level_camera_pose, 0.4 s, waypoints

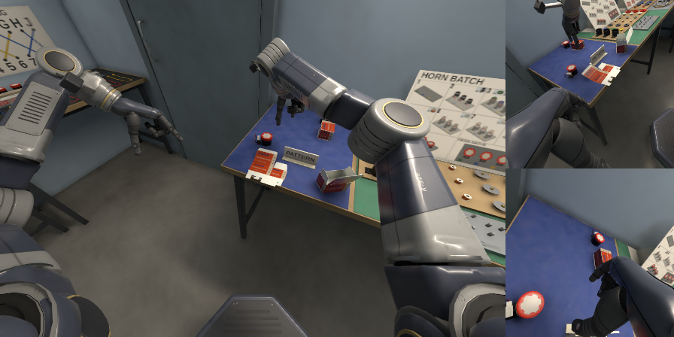R 126 322 574, 0 100 -1, 74 1 67, 46, tips 15 5 125, 15 88 126, 6 43 75, -10 40 66, -21 39 60. L -267 302 387, 20 93 -32, -85 0 -53, 71, tips 15 12 123, 15 -105 124, 6 -43 75, -10 -40 66, -21 -39 60. Base. Head 0 46. Camera 463, 0 72 69, 100 0 0
R532581394500600499574501567046t500500500i500500500m500500500r500500500l500500500 L433575347520593468415500447071t500500500i500500500m500500500r500500500l500500500 B500500500 E500500

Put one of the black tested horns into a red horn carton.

R532580393500600500574500567046 L433575346520593468415500447072 B524512553 E501500
